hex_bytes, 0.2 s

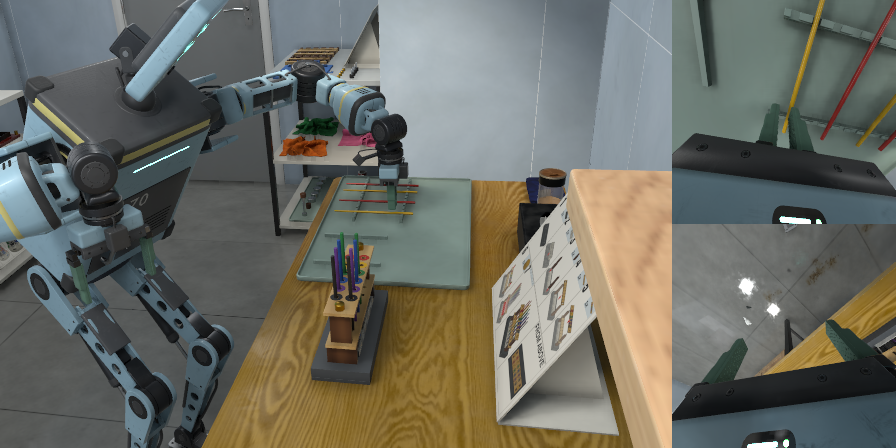R -401 571 965, 0 100 0, 71 0 70, 110. L 115 751 1619, 3 100 -2, 20 1 98, 15. Base. Camera 804, -2 45 90, 100 5 0

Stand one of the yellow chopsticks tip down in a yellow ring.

80080080080080080000080186D81D7E68577F7DE1800800800
